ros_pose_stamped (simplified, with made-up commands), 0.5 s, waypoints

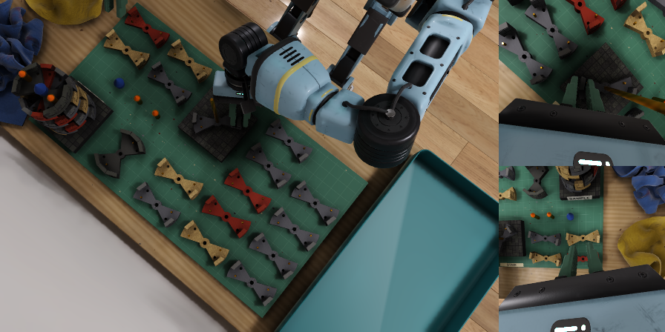R 481 -289 160, 42 9 -90, 20 -98 0, 18. L 481 43 51, 37 23 -90, 56 -83 2, 17. Base. Camera 689 250 1080, -14 -12 -98, -63 77 -1
right_pose: {position: {x: 0.4809, y: -0.2891, z: 0.1603}, orientation: {x: -0.970, y: -0.098, z: -0.221, w: 0.022}}
right_gripper: {position: 0.0184}
left_pose: {position: {x: 0.4810, y: 0.0429, z: 0.0510}, orientation: {x: -0.932, y: -0.287, z: -0.215, w: 0.056}}
left_gripper: {position: 0.0168}
base: {forward: 0.0000, left: 0.0000, turn_left: 0.000}

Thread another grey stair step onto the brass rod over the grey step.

left_pose: {position: {x: 0.4769, y: 0.0518, z: 0.0689}, orientation: {x: -0.933, y: -0.286, z: -0.209, w: 0.060}}
left_gripper: {position: 0.0180}
base: {forward: -0.0005, left: -0.0003, turn_left: 0.000}
